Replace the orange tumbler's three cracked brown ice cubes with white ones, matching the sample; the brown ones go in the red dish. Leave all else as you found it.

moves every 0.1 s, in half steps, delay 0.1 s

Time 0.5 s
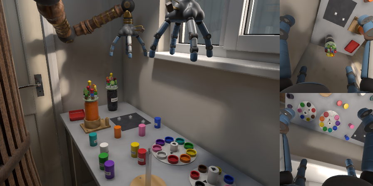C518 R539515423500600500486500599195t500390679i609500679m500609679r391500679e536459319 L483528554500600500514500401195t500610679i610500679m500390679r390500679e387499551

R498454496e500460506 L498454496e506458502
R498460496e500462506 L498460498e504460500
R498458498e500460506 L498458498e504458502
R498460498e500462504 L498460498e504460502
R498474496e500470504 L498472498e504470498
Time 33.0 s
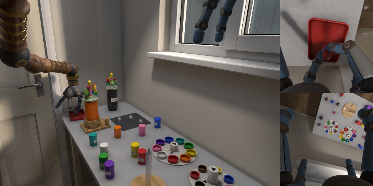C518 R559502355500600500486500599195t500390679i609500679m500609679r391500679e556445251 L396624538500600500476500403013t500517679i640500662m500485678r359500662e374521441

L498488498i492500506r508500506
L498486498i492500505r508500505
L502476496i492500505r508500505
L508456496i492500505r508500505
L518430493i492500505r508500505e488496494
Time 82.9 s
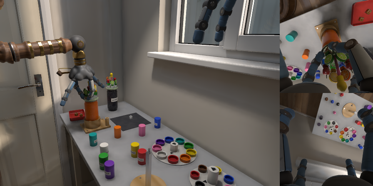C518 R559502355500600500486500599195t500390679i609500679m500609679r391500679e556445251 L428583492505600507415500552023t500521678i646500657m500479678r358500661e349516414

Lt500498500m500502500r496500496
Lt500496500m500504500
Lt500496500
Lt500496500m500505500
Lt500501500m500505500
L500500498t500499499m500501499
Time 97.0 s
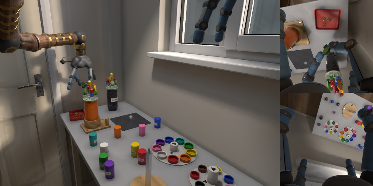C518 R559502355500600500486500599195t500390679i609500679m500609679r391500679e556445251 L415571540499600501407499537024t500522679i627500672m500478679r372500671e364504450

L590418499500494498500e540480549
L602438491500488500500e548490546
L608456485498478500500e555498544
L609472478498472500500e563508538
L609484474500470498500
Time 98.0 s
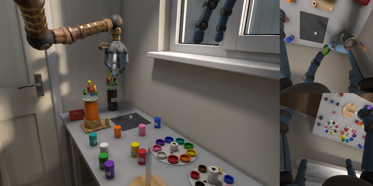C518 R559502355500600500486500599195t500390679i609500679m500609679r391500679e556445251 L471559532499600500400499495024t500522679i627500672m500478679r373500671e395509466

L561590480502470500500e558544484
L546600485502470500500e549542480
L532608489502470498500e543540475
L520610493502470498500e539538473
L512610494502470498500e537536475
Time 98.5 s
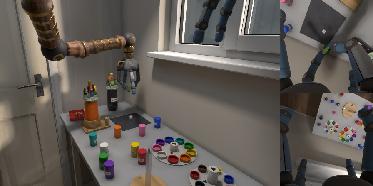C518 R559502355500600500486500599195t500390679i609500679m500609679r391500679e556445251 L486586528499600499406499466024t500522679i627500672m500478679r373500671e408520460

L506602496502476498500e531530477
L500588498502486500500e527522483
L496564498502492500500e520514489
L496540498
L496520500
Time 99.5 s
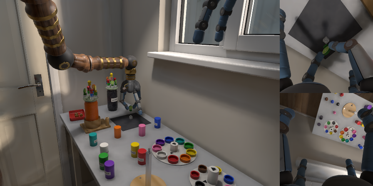C518 R559502355500600500486500599195t500390679i609500679m500609679r391500679e556445251 L488612528499600500413499451024t500522679i627500672m500478679r373500671e414526455

L498514498
L500524498500498500500
L500528498
L500522498
L498512498
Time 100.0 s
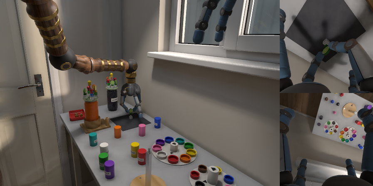C518 R559502355500600500486500599195t500390679i609500679m500609679r391500679e556445251 L488618528499600499413499450024t500522679i627500672m500478679r373500671e416527455

hold
hold
hold
L498498498
hold
L498500498500500502500
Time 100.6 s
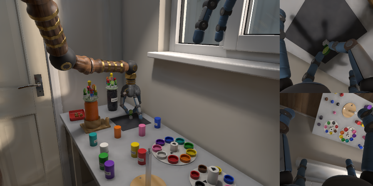C518 R559502355500600500486500599195t500390679i609500679m500609679r391500679e556445251 L488619528499600500413499450024t500522679i627500672m500478679r373500671e416527455

L498502498
L500502496
L500502496
L498504498498500500500
L498504498
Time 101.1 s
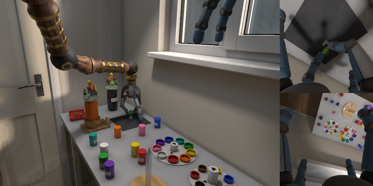C518 R559502355500600500486500599195t500390679i609500679m500609679r391500679e556445251 L488621528498600499413498450024t500522679i627500672m500478679r373500671e417526456

hold
hold
hold
Lt500498499m500503499
Lt500500499m500501500
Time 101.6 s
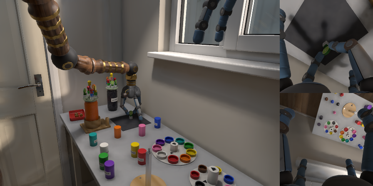C518 R559502355500600500486500599195t500390679i609500679m500609679r391500679e556445251 L488621528498600498413498450025t500522679i627500672m500478679r373500671e418526456

Lt500501500m500499500
Lt500502500m500498500
Lt500502500m500497499
Lt500503500m500497500
Lt500504500i505500497m500497500r495500497
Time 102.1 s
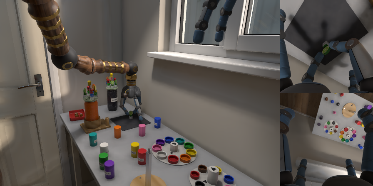C518 R559502355500600500486500599195t500390679i609500679m500609679r391500679e556445251 L488621528498600498413498450030t500525679i627500672m500475679r373500671e418526456

Li512500492r489500493
Li514500490r487500492
Li512500490m500499500r489500492
L498502496502500500500i508500493r492500493
L500508494506500502500i505500496r494500495
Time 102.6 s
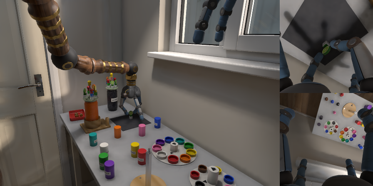C518 R559502355500600500486500599195t500390679i609500679m500609679r391500679e556445251 L488621528498600499413498450036t500528679i642500660m500473679r359500661e418526456

L502516492510500504500i503500497
L504524490512502504500i502500499
L502524490512502504500
L500516494
L500508496
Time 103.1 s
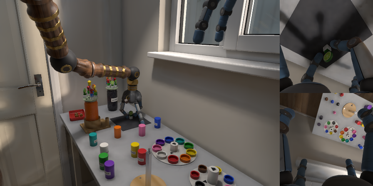C518 R559502355500600500486500599195t500390679i609500679m500609679r391500679e556445251 L488627527495600508413499451036t500528679i646500657m500472679r354500658e418529452

hold
hold
hold
Lt500497500m500503500
Lt500494500m500505500
Lm500505500
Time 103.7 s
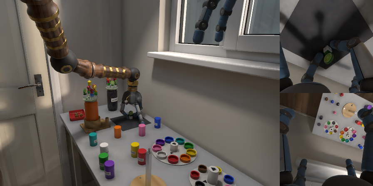C518 R559502355500600500486500599195t500390679i609500679m500609679r391500679e556445251 L489628527495600508413500451031t500525679i646500657m500474679r354500658e418529452

Lt500494500m500505500
Lt500494500m500505500
Lt500494500m500505500
Lt500494500m500506500
Lt500494500m500506500
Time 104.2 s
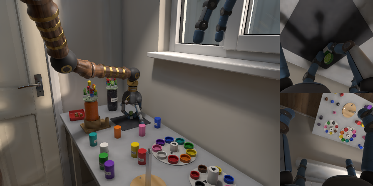C518 R559502355500600500486500599195t500390679i609500679m500609679r391500679e556445251 L489628527495600508413500451016t500517680i646500657m500481680r354500658e418529452

Lt500498498m500503498
Lt500495496i498500502m500508495r502500502
Lt500492494i493500506m500513491r506500505
L498498498t500491495i492500507m500514492r510500508
Lt500491495i492500507
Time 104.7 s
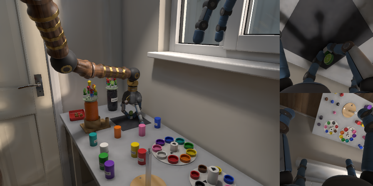C518 R559502355500600500486500599195t500390679i609500679m500609679r391500679e556445251 L489628527495600508413500451013t500515679i641500662m500483678r360500663e418529452

L498494498i492500506r508500506
L498490498i492500506r508500506
L498480498i493500505r508500505
L496464494500502500500i493500504r508500505
L486440486500510500500i497500502r506500504e474502493
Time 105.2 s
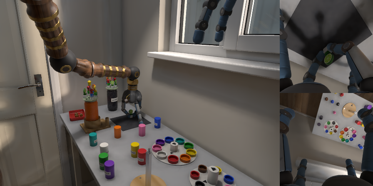C518 R559502355500600500486500599195t500390679i609500679m500609679r391500679e556445251 L488624527495600508413500451013t500515679i629500671m500483678r372500671e416529452

L475420477498518498500i497500502r507500504
L467408471496526498500i495500503r505500502
L461402467496532500500i497500502r502500501
L461400465496532500500r502500501
L461400465496532500500i499500500r504500502e448482500
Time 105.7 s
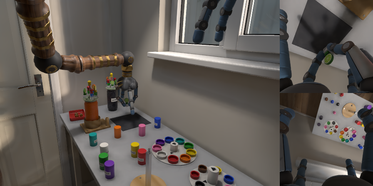C518 R559502355500600500486500599195t500390679i609500679m500609679r391500679e556445251 L480599519498600507403500474013t500515679i626500673m500483678r378500675e399528449

L461400467496534500500i500500499r503500501e452478504
L461400465494534500500e454474509
L459400465494534502500i496500502r502500501e450464516
L457402465496534502500i493500503r503500501e437440530
L453404464496532500500e433434528
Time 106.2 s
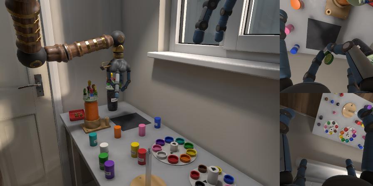C518 R559502355500600500486500599195t500390679i609500679m500609679r391500679e556445251 L470572510500600506400500506013t500515679i621500675m500483678r383500677e383519450

L447406462494532500500e440448514
L441412460494534500500i497500501
L433422458494534502500
L419440457494534502500
L409460457494532502500
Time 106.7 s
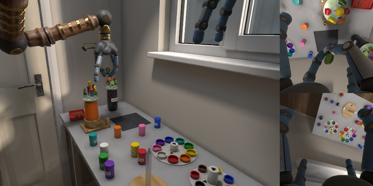C518 R559502355500600500486500599195t500390679i609500679m500609679r391500679e556445251 L452551499501600503407500537013t500515679i616500677m500483678r385500677e364507447

L403488459496530502500
L403510463496526502500e434488432
L415522469496516500500
L433524476498506500500
L457522483e485512460
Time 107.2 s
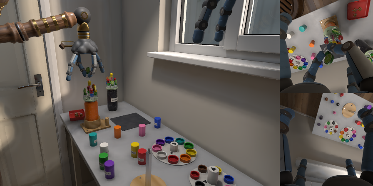C518 R559502355500600500486500599195t500390679i609500679m500609679r391500679e556445251 L429553490500600501416500554013t500515679i616500677m500483678r385500677e347504429

L478516491e503522476
L492508496e508516492
hold
hold
hold
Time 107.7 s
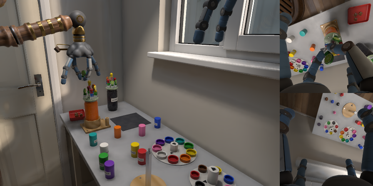C518 R559502355500600500486500599195t500390679i609500679m500609679r391500679e556445251 L427556490500600500416500554013t500515679i616500677m500483678r385500677e347508425

hold
hold
L498508498502502500500t500484491i503500499m500522487r496500498
L498522496504502498500t500475484i504500499m500533477
L496540494508502496500t500473482i502500499m500536473r498500499
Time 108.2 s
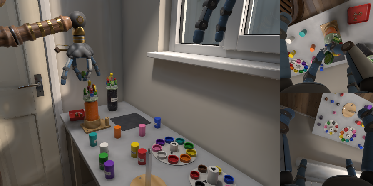C518 R559502355500600500486500599195t500390679i609500679m500609679r391500679e556445251 L427558490500600502416499555011t500514678i618500676m500483678r382500676e347508424

L494558494510502494500i499500501m500537473r501500501
L496570494510502494500t500475482i497500501r502500501
L496574496508502496500r502500501
L500566500
L502550506
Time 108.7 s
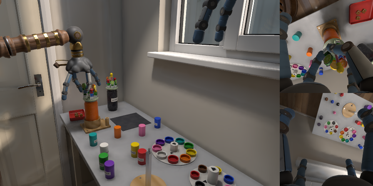C518 R559502355500600500486500599195t500390679i609500679m500609679r391500679e556445251 L426577489505600508417499556011t500514678i616500677m500483678r383500677e347514413

L504530510
L506514508
hold
L498498498
hold
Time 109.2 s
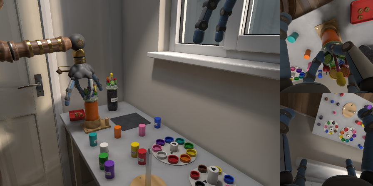C518 R559502355500600500486500599195t500390679i609500679m500609679r391500679e556445251 L427581492504600508417499556011t500513678i616500677m500483678r383500677e348516414

hold
hold
L498500500500500498500
L498502500498500496500
L498502498498500496500
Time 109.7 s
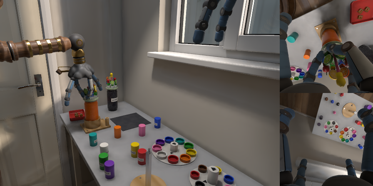C518 R559502355500600500486500599195t500390679i609500679m500609679r391500679e556445251 L427582492506600508417501556011t500513678i616500677m500483678r383500677e348516413

L498502498
L498504498t500476483i499500500m499538472r501500500
L500506500
L502508502
L502512502
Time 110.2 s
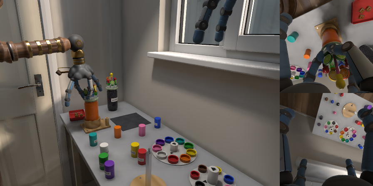C518 R559502354500600500486500599195t500390679i609500679m500609679r391500679e556445252 L427583492507600507417501556011t500513677i615500677m500483678r385500677e349516413

L500514502
L500514500
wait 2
L500514500
L500516500
hold
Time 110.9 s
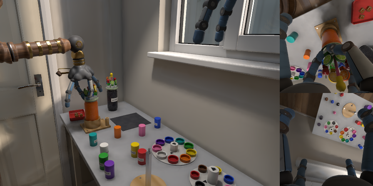C518 R559502354500600500486500599195t500390679i609500679m500609679r391500679e556445252 L427584492507599507417501556011t500513677i615500677m500483678r385500677e349516413

hold
L500508500t500487492m500520488
L498502498t500499500m500501500e506506496
L498500496t500501500m500499500
Lt500501500m500499500
Lt500502499m500499499
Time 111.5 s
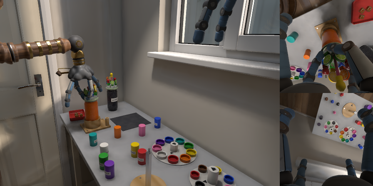C518 R559502355500600500486500599195t500390679i609500679m500609679r391500679e556445252 L427583492507600507417502556015t500515678i615500677m500481678r385500677e349517412

Lt500502500i502500499r498500499
Lt500503500i504500498m500499500r496500498
Lm500499500
L498498496
L498496492500498500500t500502500
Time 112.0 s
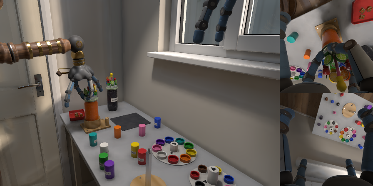C518 R559502355500600500486500599195t500390679i609500679m500609679r391500679e556445251 L427584492507600507417502556019t500518677i618500675m500480678r381500675e349517412

L496496488t500501500m500501500
L491496482t500501501i511500494m500500501r489500494
L487492480r488500494
L489474484i512500493r487500493
L494452488498500502500t500501500i511500493m500499500r488500492
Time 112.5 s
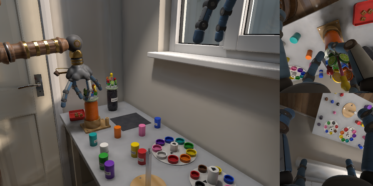C518 R559502355500600500486500599195t500390679i609500679m500609679r391500679e556445251 L426581488507600507417501555021t500520678i629500669m500480679r369500669e347516409

L496422494496500504500t500501500i510500494r487500491
L500398500494500504500i509500494r489500492
L508386508492500504500i508500494r493500494
L519386515494502504500i507500494
L535396531494502504500r498500498
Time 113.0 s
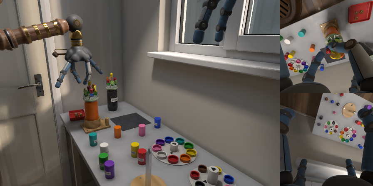C518 R559502355500600500486500599195t500390679i609500679m500609679r391500679e556445252 L427554489503600503417500555022t500521678i643500660m500479679r356500659e346507423

L549408542494500504500
L551426544496500504500
L543444539
L529462525
L514476512
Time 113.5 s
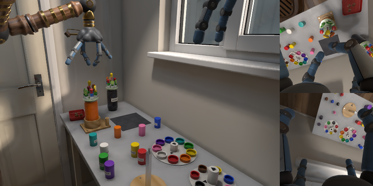C518 R559502355500600500486500599195t500390679i609500679m500609679r391500679e556445251 L439536500499600500417499555022t500521678i645500658m500479679r354500658e355498447

L504488504
hold
hold
hold
hold
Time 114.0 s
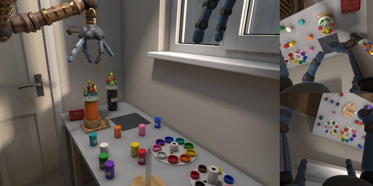C518 R559502355500600500486500599195t500390679i609500679m500609679r391500679e556445251 L440535501500600500417500555022t500521678i645500657m500479679r354500658e356497448

hold
hold
hold
hold
hold
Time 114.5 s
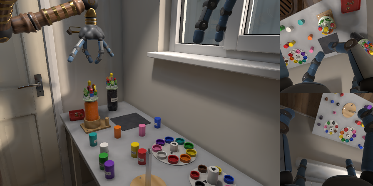C518 R559502355500600500486500599195t500390679i609500679m500609679r391500679e556445251 L440535501500600500417500555022t500521678i645500657m500479679r354500658e356497448

hold
hold
hold
hold
hold
